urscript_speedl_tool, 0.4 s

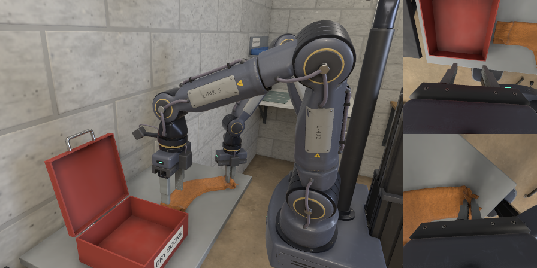R 126 539 956, 1 100 0, 97 -1 24, 6. L -60 379 602, 0 100 1, 39 0 92, 58. Base. Camera 1355, 1 35 94, 100 -3 0

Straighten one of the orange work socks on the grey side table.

speedl(in_tool([-0.001, -0.012, -0.002, -0.08, 0.02, 0.00]), a=5) # right
rq_move(255) # right
speedl(in_tool([-0.083, -0.108, -0.056, 0.01, -0.02, 0.06]), a=5) # left
rq_move(120) # left
set_base([0.000, 0.000, 0.000])
